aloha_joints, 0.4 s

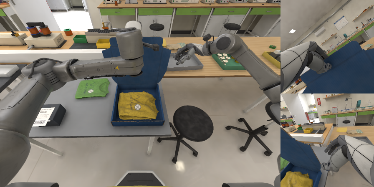R joints 45 58 -27 86 -94 55 -144, 704 -215 266, 0 67 -74, 100 0 0, 39, tips 14 23 134, 25 78 135, 7 78 135, -11 80 132. L joints 72 35 -63 119 4 -97 82, 687 15 380, 64 0 -77, -77 0 -64, 0, tips 17 -42 134, 24 -57 135, 6 -57 134, -11 -58 132. Torso joints 726. Base. Head 0 49. Camera 135 -1 622, 66 0 -75, 0 -100 0
[1.253, 0.605, -1.097, 2.070, 0.075, -1.698, 1.425, 0.00, 0.017, -0.042, 0.134, 0.024, -0.057, 0.135, 0.006, -0.057, 0.134, -0.011, -0.058, 0.132, 0.791, 1.010, -0.465, 1.497, -1.634, 0.968, -2.521, 0.38, 0.014, 0.023, 0.134, 0.025, 0.078, 0.135, 0.007, 0.078, 0.135, -0.011, 0.080, 0.132, 0.726, 0.000, 0.000, 0.000, 0.001, 0.850]

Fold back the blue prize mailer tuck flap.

[1.206, 0.608, -1.196, 2.069, -0.195, -1.662, 1.491, 0.00, 0.018, -0.061, 0.126, 0.023, -0.047, 0.131, 0.006, -0.052, 0.132, -0.011, -0.052, 0.129, 0.788, 1.008, -0.466, 1.497, -1.635, 0.966, -2.522, 0.38, 0.014, 0.024, 0.134, 0.025, 0.079, 0.135, 0.007, 0.078, 0.135, -0.011, 0.079, 0.132, 0.728, 0.000, 0.000, 0.000, 0.002, 0.851]
